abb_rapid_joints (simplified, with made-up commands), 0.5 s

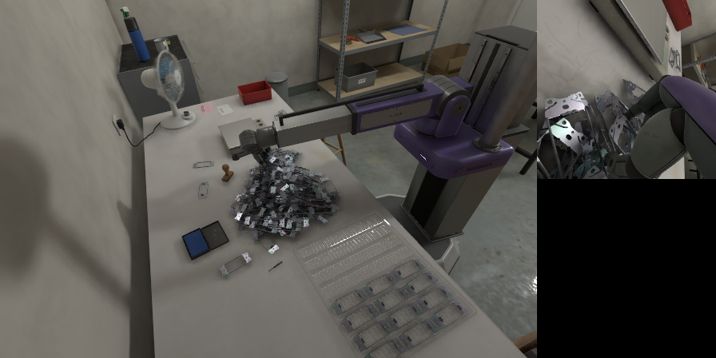R joints 5 85 257 -34 -103 83, 717 -156 43, -32 10 -94, -14 -99 -6, 24, tips 15 18 122, 15 77 123, 6 36 87, -9 31 78, -18 32 70. Torso joints 554. Base. Camera 860 778 819, -12 -73 -68, -97 23 -9
MoveAbsJ [5.1,85.3,256.8,-33.9,-103.0,83.2], v10, fine, tool0;
g_MoveTo 23.8;
Set_thumb [15.3,17.9,122.2];
Set_index [15.4,77.2,123.2];
Set_middle [6.1,36.2,86.6];
Set_ring [-8.5,31.2,78.2];
Set_little [-18.4,32.3,70.4];
Set_torso [554.0];
Set_base [0.0,0.0,0.0];

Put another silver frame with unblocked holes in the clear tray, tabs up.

MoveAbsJ [5.1,85.4,256.4,-33.9,-102.9,83.1], v10, fine, tool0;
g_MoveTo 15.1;
Set_thumb [15.3,23.9,122.2];
Set_index [15.4,71.3,123.2];
Set_middle [6.4,36.4,86.7];
Set_ring [-8.6,30.6,77.7];
Set_little [-18.1,32.2,70.7];
Set_base [0.0,0.1,0.0];
